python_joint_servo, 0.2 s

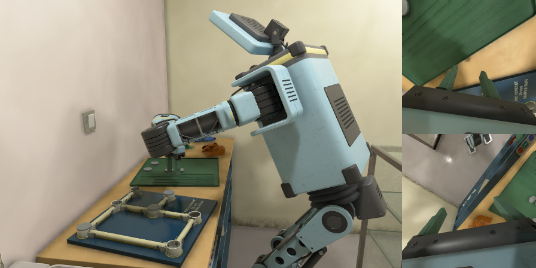R joints 108 73 -63 140 104 -104 84, 323 -299 1006, 0 0 -100, 27 96 -1, 110. L joints 92 37 -79 101 -110 90 -42, 492 177 803, -1 1 -100, -97 23 1, 51. Torso joints 406. Base. Camera -297 1074 1249, 57 -79 -23, -82 -58 -2
right.servo_j([1.891, 1.275, -1.096, 2.448, 1.807, -1.821, 1.463])
right.gripper.move(0.110)
left.servo_j([1.603, 0.651, -1.371, 1.754, -1.915, 1.580, -0.730])
left.gripper.move(0.051)
torso.move(0.406)
base.move(0.000, 0.000, 0.000)

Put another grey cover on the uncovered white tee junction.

right.servo_j([1.891, 1.275, -1.096, 2.448, 1.807, -1.820, 1.462])
left.servo_j([1.635, 0.498, -1.381, 1.596, -1.924, 1.578, -0.795])
